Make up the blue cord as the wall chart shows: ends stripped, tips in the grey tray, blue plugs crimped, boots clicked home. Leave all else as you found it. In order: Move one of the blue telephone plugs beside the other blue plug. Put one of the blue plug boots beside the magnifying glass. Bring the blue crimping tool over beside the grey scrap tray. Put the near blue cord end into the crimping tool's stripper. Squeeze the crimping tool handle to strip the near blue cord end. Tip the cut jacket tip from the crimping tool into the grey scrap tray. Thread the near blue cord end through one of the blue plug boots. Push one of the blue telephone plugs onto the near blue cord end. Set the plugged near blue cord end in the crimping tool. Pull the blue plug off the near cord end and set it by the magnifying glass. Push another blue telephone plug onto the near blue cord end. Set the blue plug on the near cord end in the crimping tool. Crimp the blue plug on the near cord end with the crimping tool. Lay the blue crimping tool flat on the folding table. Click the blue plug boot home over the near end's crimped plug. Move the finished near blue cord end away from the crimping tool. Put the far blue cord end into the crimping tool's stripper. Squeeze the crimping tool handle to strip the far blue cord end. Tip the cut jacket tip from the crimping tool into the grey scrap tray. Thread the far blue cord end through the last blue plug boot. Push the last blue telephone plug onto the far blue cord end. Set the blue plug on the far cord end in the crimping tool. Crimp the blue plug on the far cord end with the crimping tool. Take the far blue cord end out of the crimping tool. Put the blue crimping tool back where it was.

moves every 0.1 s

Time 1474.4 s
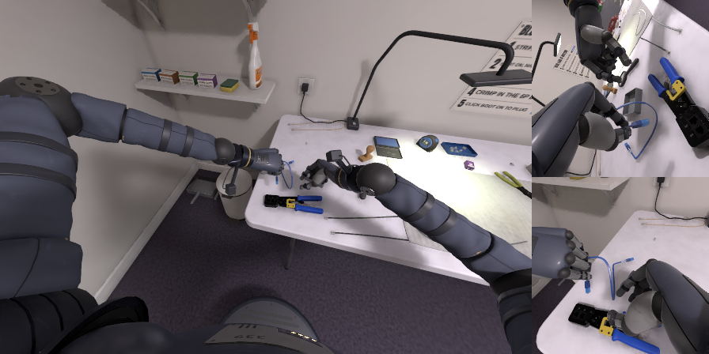C549 R530609345440580505513503599012t515527624i515566625m507543574r490540566l478539560e617590269 L509613360529586543404526514000t516462624i517450625m506455562r490458556l478458551e412531321 E509549

R501500498500500494500 L497504506495502504500e526476503
R500500498499500494500 L499505503495503504500e522485503
R501501498499499493500 L501505504495503504500e522489503
R503501496499499491500 L503507506493504506500e523495505
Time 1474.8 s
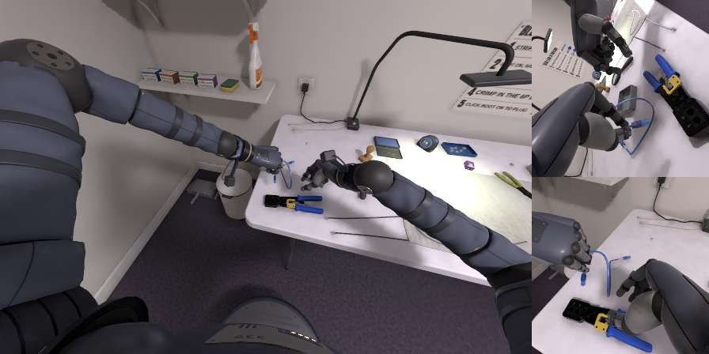C549 R531609344448585505512502599012t515527624i515566625m507543574r490540566l478539560e617589272 L508615363526590536404522516000t516462624i517450625m506455562r490458556l478458551e423523322 E509549

R503501496499500489500 L503509508491505507500t501485495i501506498e522501506
R502501496499499486500 L503511510489506508500e524506507
R502502495499499484500 L502514511488507510500e528512509
R503503494499499482500 L503515512487508511500e531518510
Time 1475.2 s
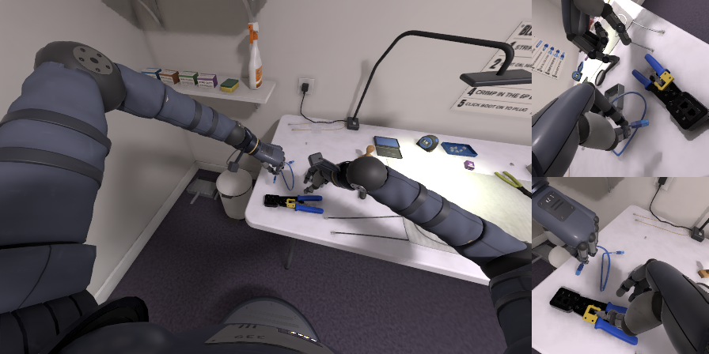C549 R533610342466594503512501599012t515527624i515566625m507543574r490540566l478539560e615586277 L509620366517597519403513523000t515461624i517449625m506455562r490458556l478458551e434525326 E509549

R502504493498499482500 L503516512487508511500e533524510
R502504493498499482500 L503516512488507510500i501509497e532528508
R501504494498499482500 L503514510489506509500e530531507
R501503495499499485500 L502513508491505508500e524531504
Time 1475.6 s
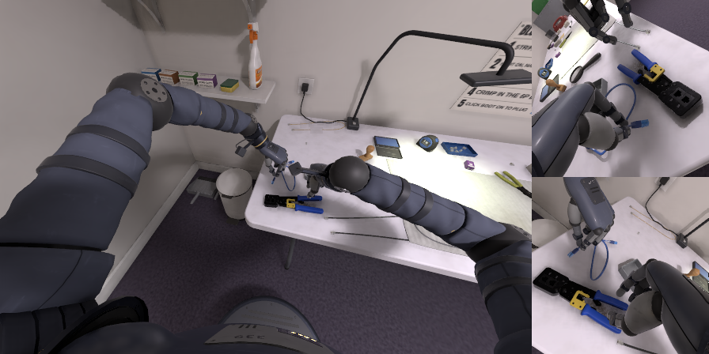C549 R535612339493600500510501599012t515527624i515566625m507543574r490540566l478539560e609583285 L510627370503600499405503532000t515461624i517449626m506455562r490458556l478458551e447537329 E509549

R501501497499499492500 L502514506494504506500e519530502
R500500499 L501514504496503503500e514526501
R500500500500500500500 L501512502e504519500
L501510500e499513501
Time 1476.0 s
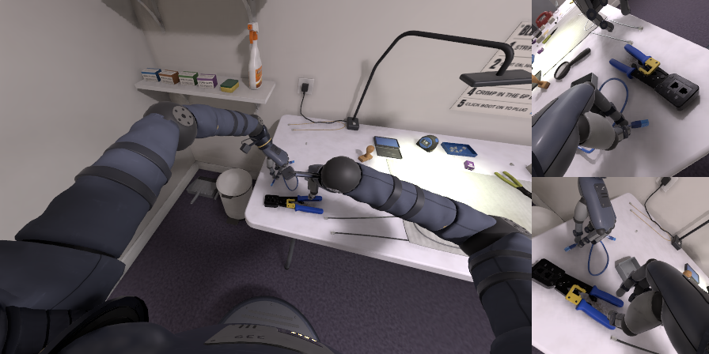C549 R535613339500600500510500600012t515527624i515566625m507543574r490540566l478539560e608582287 L510633372497600493407500536000t515460624i517448626m506455562r490458556l478458551e453549330 E509549

L499510500e499510500
R499499500 L499508501e501509501
L500508499e499509501
L501505500e499506500
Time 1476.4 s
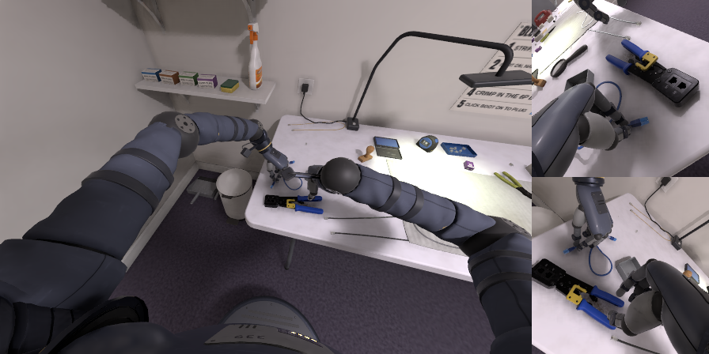C549 R535613339500600500510500600012t515527624i515566625m507543574r490540566l478539560e608582287 L510637372497600493407500536000t515460624i517448626m506455562r490458556l478458551e453553330 E509549

L500502500e499502500
Le499500500
hold
hold
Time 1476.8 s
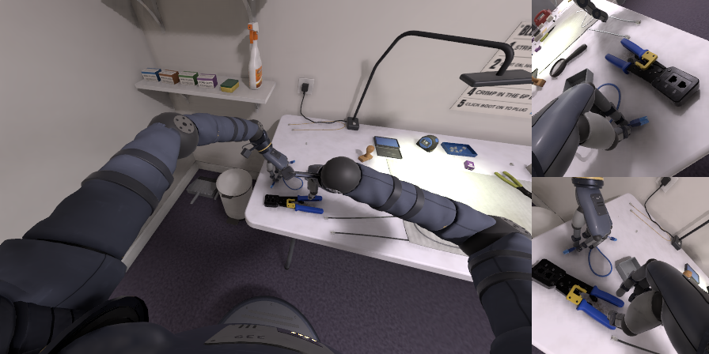C549 R535613339500600500510500600012t515527624i515566625m507543574r490540566l478539560e608582287 L510637372497600493407500536000t515460624i517448626m506455562r490458556l478458551e452553330 E509549

hold
hold
Lt501493498i501505499
Lt500501500i500499500
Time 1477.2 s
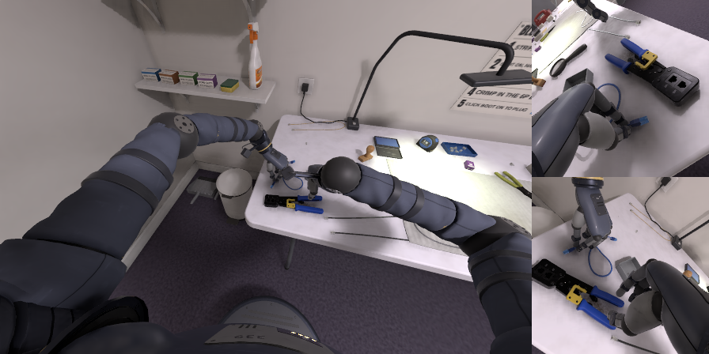C549 R535613339500600500510500600012t515527624i515566625m507543574r490540566l478539560e608582287 L510637372497600493407500536000t515461624i516448626m506455562r490458556l478458551e452553330 E509549

Lt500502500i500499500
Lt500503500i500498500
Lt500503500i499497500
Lt500507500i498491500m500500502r500501502l500501501
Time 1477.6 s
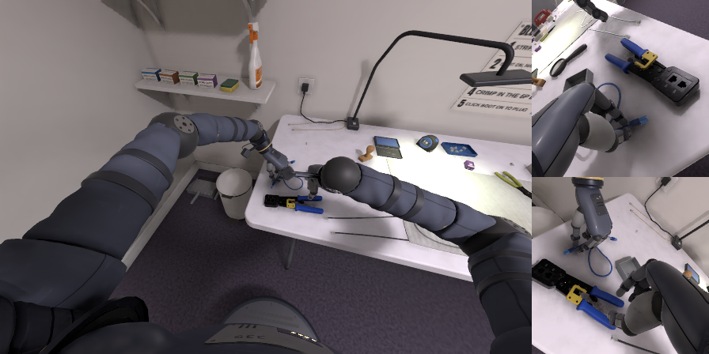C549 R535613339500600500510500600012t515527624i515566625m507543574r490540566l478539560e608582287 L510637372497600493407500536000t515464624i516446626m506455562r490458556l478458551e452553330 E509549

Li499491500m500503504r500503503l500502504
Lt500504500m500502508r500501506l500501503
Lm500501504r500501504l501501506
Lm500500502
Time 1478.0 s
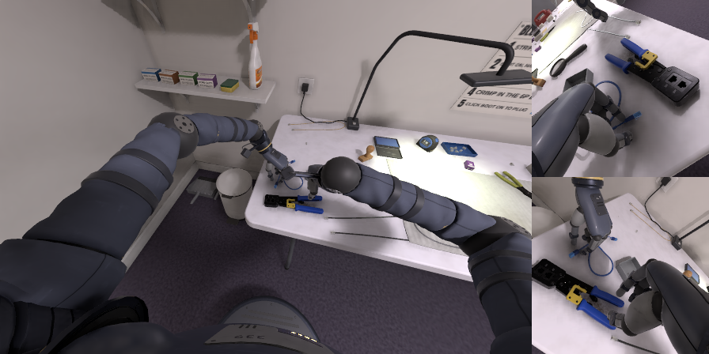C549 R535613339500600500510500600012t515527624i515566625m507543574r490540566l478539560e608582287 L510637372497600493407500536008t515469624i515437626m507457569r490460562l478460556e452553330 E509549

Lm500500502r500500502
Lr500500502
Lm500500502r500500502l500500501
Lm500500502r500500502
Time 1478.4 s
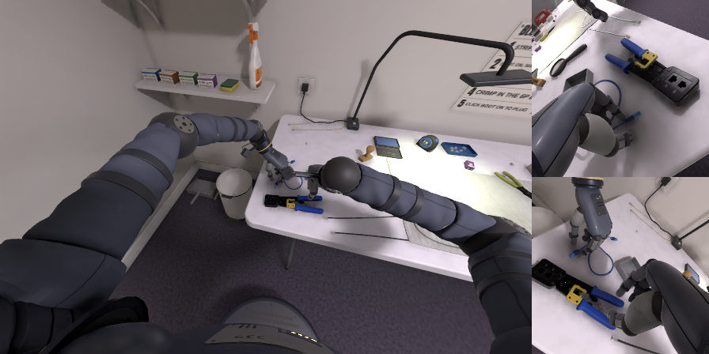C549 R535613339500600500510500600012t515527624i515566625m507543574r490540566l478539560e608582287 L510637372497600493407500536008t515470624i515436626m507457571r490460564l479461559e452553330 E509549

Lm500500502r500500502
Lm500500502
Rt500498501i500503501m500500501 Lm500499502
Rt499489502i500513502m499499511r500500503l501500501
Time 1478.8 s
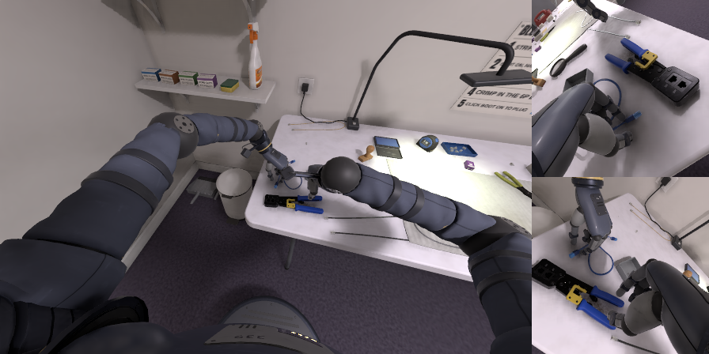C549 R535613339500600500510500600013t515527624i515567625m507543575r490540566l478539560e608582287 L510637372497600493407500536008t515470624i515436626m507457573r490460566l479461559e452553330 E509549

Rt499476502i501522502m498513534r499503528l501498516
Rt500468499i504530499m497543546r498530552l499512540
Rt501472497i503525497m498554535r496556548l494544545
Ri504515497m500543514r499554525l492564523
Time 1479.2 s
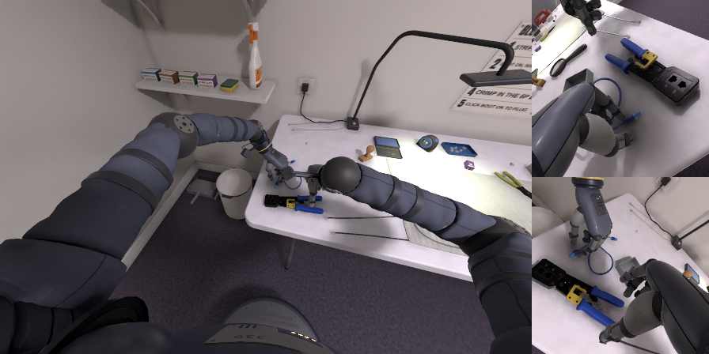C549 R535613339500600500510500600081t515494625i518600626m503581624r488569619l477553603e608582287 L510637372497600493407500536009t515470624i515436626m507456574r490460566l479461559e452553330 E509549

Rm501524501r500536503l495546502
Rm500512499r501517498l499523493
Rl500508496
Rt500504501i500499500m500498500r500501499l500502499
